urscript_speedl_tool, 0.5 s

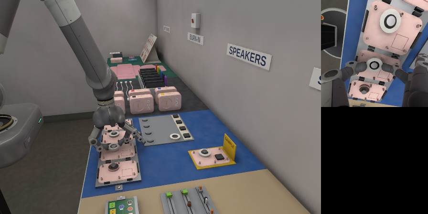R -194 479 695, 3 100 1, 90 -3 44, 36, tips 0 -31 158, 30 117 164, 0 28 160, -30 110 168. Base. Camera 1307, -1 41 91, 100 2 0

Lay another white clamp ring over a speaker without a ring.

speedl(in_tool([0.000, -0.001, 0.014, 0.00, 0.00, 0.00]), a=5)
rq_move(219)
set_thumb([0.000, -0.003, 0.001])
set_index([0.000, 0.000, 0.000])
set_middle([0.000, 0.000, 0.000])
set_ring([0.000, 0.000, 0.000])
set_base([0.000, 0.000, 0.000])
